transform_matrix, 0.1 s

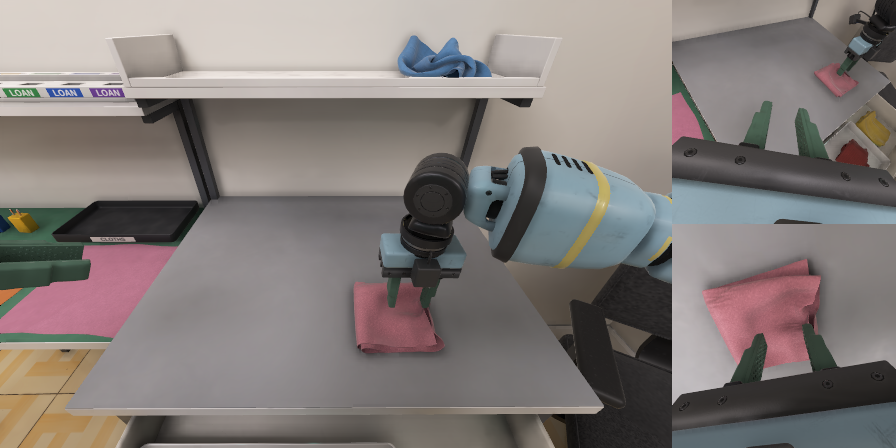R 544 -121 166, 0 2 -100, 0 -100 -2, 45. L 461 284 332, 61 -61 -51, -70 -71 0, 30. Base. Head 0 36. Camera 245 0 537, 81 0 -59, 0 -100 0
right matrix: 1.000 -0.003 -0.005 0.544 -0.003 -1.000 0.015 -0.121 -0.005 -0.015 -1.000 0.166; gripper: 0.045
left matrix: 0.365 -0.702 0.612 0.461 -0.353 -0.712 -0.606 0.284 0.861 0.005 -0.508 0.332; gripper: 0.030
base: 0.000 0.000 0.000
head: -0.001 0.628

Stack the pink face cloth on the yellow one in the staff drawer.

right matrix: 1.000 -0.003 -0.005 0.543 -0.003 -1.000 -0.002 -0.120 -0.005 0.002 -1.000 0.151
left matrix: 0.365 -0.702 0.612 0.462 -0.353 -0.712 -0.607 0.284 0.862 0.005 -0.507 0.331
head: -0.002 0.629
